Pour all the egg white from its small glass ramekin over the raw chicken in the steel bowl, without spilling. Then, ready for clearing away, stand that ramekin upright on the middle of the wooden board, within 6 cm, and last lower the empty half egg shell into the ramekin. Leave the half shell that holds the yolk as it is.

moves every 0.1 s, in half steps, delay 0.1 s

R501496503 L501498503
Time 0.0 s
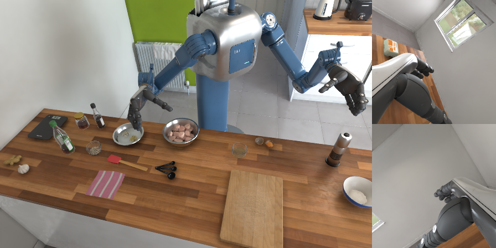C543 R454674455563522426427485434136t521485675i530648677m506649678r482650673l460647646e425741604 L656669460441516421420478556136t521515675i530352677m506351678r482350673l460353646e679741596

R501494503 L501496503
R500490504e499492497 L501490503e498492499
R500482504e501484498 L500482504e498484499
R502472505e501476498 L502472505e500474500
R503466504e500468496 L502466505e500468500
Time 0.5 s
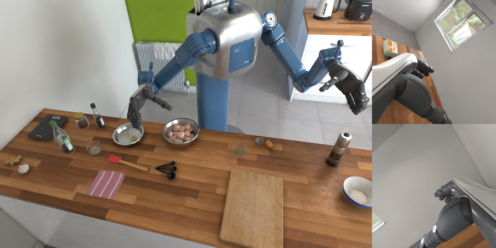C543 R454672455563522426427485434136t521485675i530648677m506649678r482650673l460647646e425739604 L656668460441516421420478556136t521515675i530352677m506351678r482350673l460353646e679740596

R501458503e500460496 L501458503e501460498
R501450503e498456495 L501452503e500454496
R500444504e496454491 L501446503e501450494
R500442504e492452489 L500442504e502450492
R501448503e495454493 L500448504e501454494
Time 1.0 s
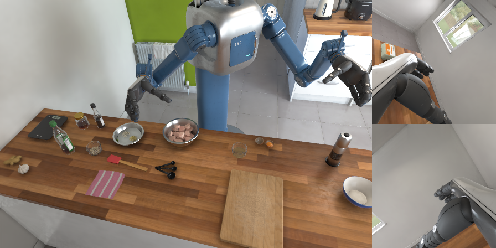C543 R454660455563522426427485434136t521485675i530648677m506649678r482650673l460647646e425729603 L656655460441516421420478556136t521515675i530352677m506351678r482350673l460353646e680729596

R503454504e500458496 L501454503e499456497
R503456504e502460496 L503458504e499458502
R500454504e502458496 L503456504e500458500
R500454504e499456497 L502454505e498456499
R500452504e499456497 L500452504e499456497
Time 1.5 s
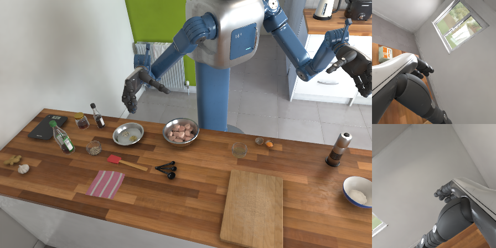C543 R454648455563522426427485434136t521485675i530648677m506649678r482650673l460647646e424717603 L656643460441516421420478556136t521515675i530352677m506351678r482350673l460353646e680717595

R501454503e500458496 L500454504e498456499
R501454503e500458496 L501454503e498456499
R503452504e498456495 L501452503e499454497
R502452505e499456497 L501454503e501456498
R500452504e498456495 L502454505e501456498
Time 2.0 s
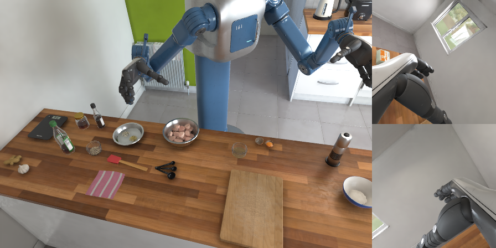C543 R454636455563522426427485433136t521485675i530648677m506649678r482650673l460647646e424705603 L656631460441516421420478556136t521515675i530352677m506351678r482350673l460353646e680705595

R500454504e500458496 L502456505e498458499
R500456504e502458496 L500456504e498458499
R500454504e500458496 L500454504e498456499
R501452503e498456495 L503452504e499454497
R503450504e498456495 L503450504e499454497
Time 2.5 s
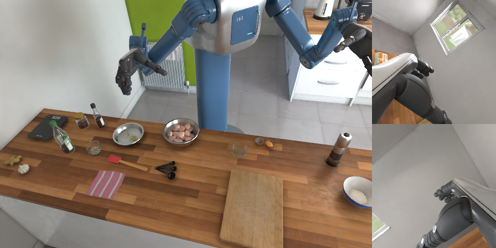C543 R454624455563522426427485433136t521485675i530648677m506649678r482650673l460647646e424694603 L656620460441516421420478556136t521515675i530352677m506351678r482350673l460353646e680694595

R503452504e500456496 L501452503e501454498
R502454505e500456496 L500454504e500456500
R500454504e499458497 L502456505e500458500
R500456504e500458496 L502456505e498458499
R500454504e500458496 L500454504e499456497
